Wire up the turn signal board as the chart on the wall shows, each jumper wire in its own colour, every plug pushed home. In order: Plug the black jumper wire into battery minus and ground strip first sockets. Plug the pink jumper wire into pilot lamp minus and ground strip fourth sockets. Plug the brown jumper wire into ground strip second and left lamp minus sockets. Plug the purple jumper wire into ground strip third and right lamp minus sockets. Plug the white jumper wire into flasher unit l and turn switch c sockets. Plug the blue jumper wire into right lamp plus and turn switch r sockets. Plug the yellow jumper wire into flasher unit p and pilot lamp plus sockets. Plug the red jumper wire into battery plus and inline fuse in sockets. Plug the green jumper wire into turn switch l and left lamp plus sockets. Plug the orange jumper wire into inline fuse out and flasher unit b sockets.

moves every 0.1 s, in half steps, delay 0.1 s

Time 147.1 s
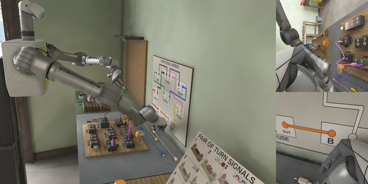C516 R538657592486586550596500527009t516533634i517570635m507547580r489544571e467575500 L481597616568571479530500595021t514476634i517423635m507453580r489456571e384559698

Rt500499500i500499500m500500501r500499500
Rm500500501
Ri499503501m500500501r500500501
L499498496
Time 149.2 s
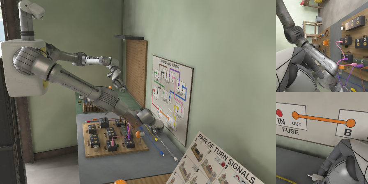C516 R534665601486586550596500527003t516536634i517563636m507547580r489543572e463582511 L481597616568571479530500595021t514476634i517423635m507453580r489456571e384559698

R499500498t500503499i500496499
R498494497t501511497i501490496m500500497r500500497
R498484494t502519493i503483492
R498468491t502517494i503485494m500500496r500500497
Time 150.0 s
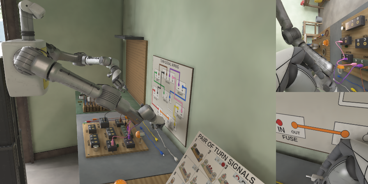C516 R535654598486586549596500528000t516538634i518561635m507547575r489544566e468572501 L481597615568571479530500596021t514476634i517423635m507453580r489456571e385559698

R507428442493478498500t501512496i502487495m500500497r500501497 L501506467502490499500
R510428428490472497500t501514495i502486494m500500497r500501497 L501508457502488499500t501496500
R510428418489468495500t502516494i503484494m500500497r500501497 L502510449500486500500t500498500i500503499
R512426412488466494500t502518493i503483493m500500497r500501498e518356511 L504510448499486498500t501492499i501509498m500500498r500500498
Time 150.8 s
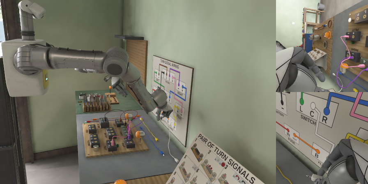C516 R540626567478593529576498565000t517538633i517561635m507549568r489546560e475527492 L483602598570571491513500599009t516468633i517432634m507453579r489456571e393575687

R510428408488464491500t501517494e495468466 L503510446500486497500
R508430410490464490500t501517494e494482458 L503512446500486500500
R509428411490464490500t501517494e492494452 L503510446500484500500i500499500
R509430411491464492500t501517494e491504454 L504510448499484498500
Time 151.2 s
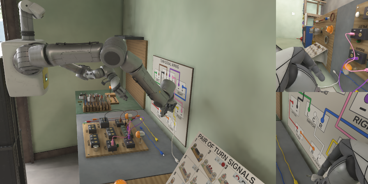C516 R542612549479596517558498582000t517538633i517561635m507549568r489547560e473520481 L484604587570571499502500600013t515470634i516429635m507453580r489456571e398587677

R508430410493464490500t501517494e495510459 L504510448500486497500
R508430412495464489500t501517494e492512462 L502512449502486499500
R503430416493464488500t501517494e495514466 L502510449500484500500
R491430430495466489500t501517494e491498472 L502510449500484500500
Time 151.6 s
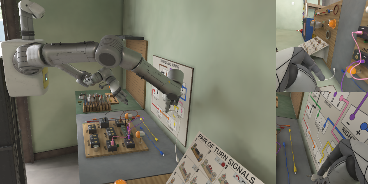C516 R545598531485599507535498594000t517538633i517561635m507549568r489547560e470520470 L485607576570571507491500600013t515471635i517429635m507453580r489456571e402596664

R479426448496468491500t501517494 L502510449499486498500
R462424471496470491500t501517494 L502510452500486497500
R445424493497472490500t501517494 L501510454502486499500
R429422512498474491500t501517494 L501510454500486500500
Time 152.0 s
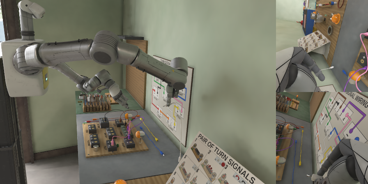C516 R540584521492600502514499599000t517538633i517561635m507549568r489547560e465510462 L487609566569571514480500598013t515471635i517429635m507453580r489456571e405602650

R421424524498474491500t501517494 L503508453499486498500
R415426530500476493500t501517494 L503510453499488498500
R414430531500476493500t501517494 L501510454500488500500
R414440531500476493500t501517494 L502508456500488500500
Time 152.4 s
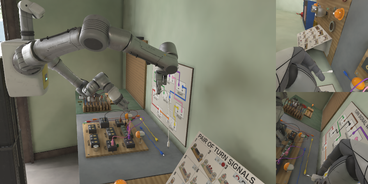C516 R525569526499600501497499600000t517538633i517561635m507549568r489547560e457498455 L488612556568571521471500596013t515471635i517429635m507453580r489456571e407606638

R416448532500476493500t501517494 L502508459502488499500
R416458532502476493500t501517494 L502508459500488497500
R416464532502476493500t501517494 L502508462499488498500
R415470530502476493500t501517494e480478490 L503508463500488500500
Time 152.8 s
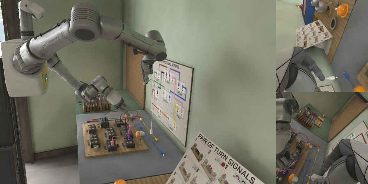C516 R508559532506600502480499598000t517538633i517561635m507549568r489547560e451492450 L489614547566570527462500593013t515471635i517429635m507453580r489456571e408609626

R418474530502476493500t501517494 L501506464500490500500
R430478526501480494500t501517494 L500504470500492500500
R442482523501484494500t501517494 L501502474499494498500
R457486516500488497500t501517494 L500502483499494498500
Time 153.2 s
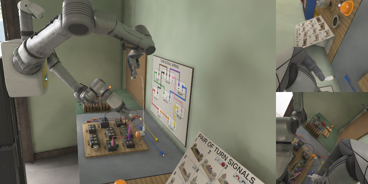C516 R494555537511599504465500594000t517538633i517561635m507549568r489547560e447488448 L489616540563571531456499590013t515471635i517429635m507453580r489456571e409609617

R470490510502492499500t500511497i502488496 L499502488
Rt500506499i501493498m500500499
Rt500507498
Rt500508498
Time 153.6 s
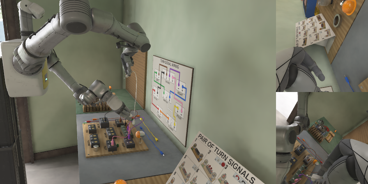C516 R489553539512599505461500592002t516537634i517561635m507549568r489547560e446488447 L490616538563571533454500589013t515471635i517429635m507453580r489456571e409609615

R495498504t500508498
hold
hold
R497498502 L497498502
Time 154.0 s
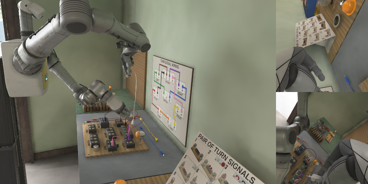C516 R489553539512599505461500592002t516537634i517561635m507549567r489547560e446488447 L490616538563571532454500589013t515471635i517429635m507453580r489456571e409609616

R496498505 L496498505
hold
hold
hold
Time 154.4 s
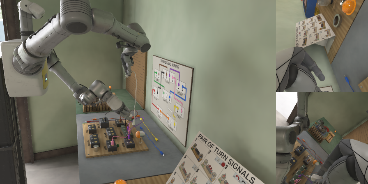C516 R489553540512599505461500592002t516537634i517561635m507549567r489547560e447488447 L490616539563571532454500589013t515471635i517429635m507453580r489456571e409609616

hold
hold
hold
hold
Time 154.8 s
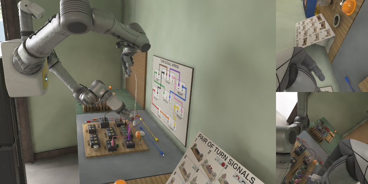C516 R489553540512599505461500592002t516537634i517561635m507549567r489547560e447488447 L490616539563571532454500589013t515471635i517429635m507453580r489456571e409609616

hold
hold
hold
hold
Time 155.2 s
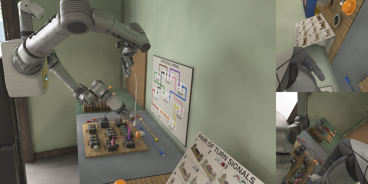C516 R489553540512599505461500592002t516537634i517561635m507549567r489547560e447488447 L490616539563571532454500589013t515471635i517429635m507453580r489456571e409609616

hold
hold
hold
Rt500508497
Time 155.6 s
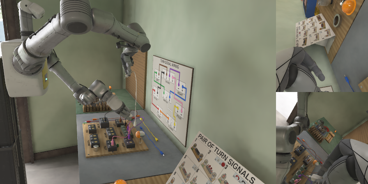C516 R489553540512599505461500592002t516537634i517561635m507549567r489547560e447488447 L490616539563571532454500589013t515471635i517429635m507453580r489456571e409609616

hold
hold
Rt500508498
hold
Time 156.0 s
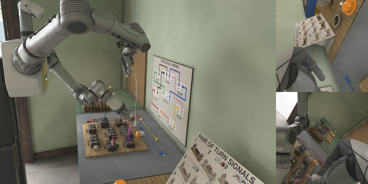C516 R489553540512599505461500592001t516537634i517561635m507549567r489547560e447488447 L490616539563571532454500589013t515471635i517429635m507453580r489456571e409609616

hold
hold
hold
hold
